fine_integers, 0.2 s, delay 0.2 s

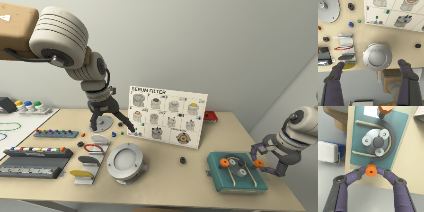R 306 -378 121, 0 0 -100, 99 17 0, 20, tips 0 -18 145, 0 19 145. L 362 190 230, 0 0 -100, 0 -100 0, 126, tips 0 75 146, 0 -74 147. Base. Camera 109 2 553, 78 4 -63, 4 -100 0
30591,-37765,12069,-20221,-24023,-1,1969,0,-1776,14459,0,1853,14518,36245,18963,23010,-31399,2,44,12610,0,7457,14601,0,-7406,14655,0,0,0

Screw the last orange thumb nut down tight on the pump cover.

30623,-37776,12704,-20273,-23975,5,1065,0,-1889,14463,0,1958,14524,36250,18978,22997,-31410,0,29,12610,0,7457,14601,0,-7406,14655,12,5,1
